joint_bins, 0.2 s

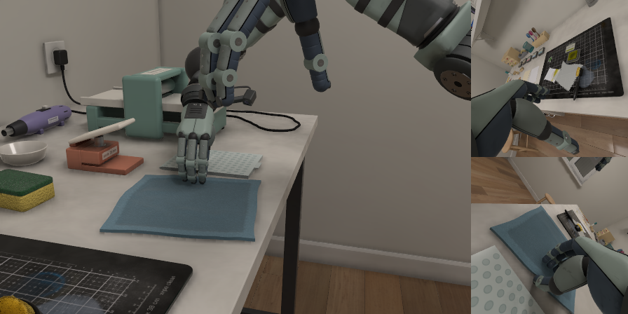R joints 138 35 -40 87 -65 -34 -65, 457 -411 15, 8 12 -99, 57 81 14, 24, tips 13 21 104, 18 57 105, 3 58 106, -11 58 103. L joints 138 -14 63 55 71 -25 -19, 558 -70 220, 0 0 -100, -100 0 0, 81, tips 13 10 103, 18 -89 104, 3 -89 105, -11 -90 102. Torso joints 570. Camera 747 209 275, -47 -82 -32, -87 49 1

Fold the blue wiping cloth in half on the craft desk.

126 104 123 134 141 129 132 49 129 133 126 128 126 127 128 126 127 128 124 128 128 127 128 127 128 128 128 255 128 128 128 128 128 128 128 128 128 128 128 128 128
